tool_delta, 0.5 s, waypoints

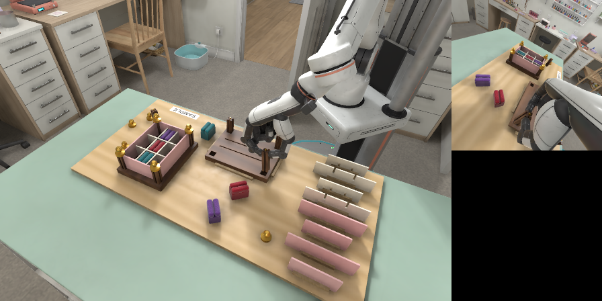R 116 545 533, 6 98 -21, -88 15 45, 3, tips 25 49 154, 26 82 156, 9 64 89, -14 61 79, -31 60 72. Camera 632, 1 70 71, 100 -1 0

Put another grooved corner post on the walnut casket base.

R500504509499501500497t501509496i502489495m500500500r500500500l501500500
